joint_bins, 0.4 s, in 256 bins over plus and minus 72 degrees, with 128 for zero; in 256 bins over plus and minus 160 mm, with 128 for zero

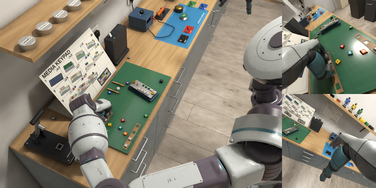R joints 102 132 -47 130 112 -70 12, 326 -561 405, 0 0 -100, 100 -9 0, 119, tips 21 -14 152, 30 130 154, 6 130 155. L joints 104 43 -87 90 106 -60 -51, 740 114 19, 0 5 -100, -1 100 5, 10, tips 25 -37 133, 26 -80 135, 8 -54 93. Torso joints 440. Camera 262 696 1097, 27 -58 -77, -90 -43 1

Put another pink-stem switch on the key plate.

128 128 128 128 128 128 128 255 128 128 128 128 128 128 128 128 128 127 128 128 128 128 128 128 22 128 128 128 128 128 128 128 128 128 128
